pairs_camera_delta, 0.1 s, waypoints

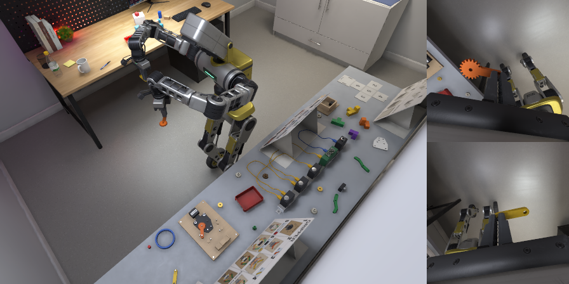R -379 -358 1538, 4 63 78, -69 -55 48, 4. L -239 -140 1358, 5 63 78, 6 -78 62, 4. Base. Camera 1303, -5 -63 -78

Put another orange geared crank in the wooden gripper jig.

R: position x=+0 y=+0 z=+0 rotation rx=+0.1 ry=+0.0 rz=+0.4 grip=-4 | L: position x=+0 y=+0 z=+1 rotation rx=+0.0 ry=-0.4 rz=-0.3 grip=-4 | base forward=+63 left=+0 turn_left=+0.0
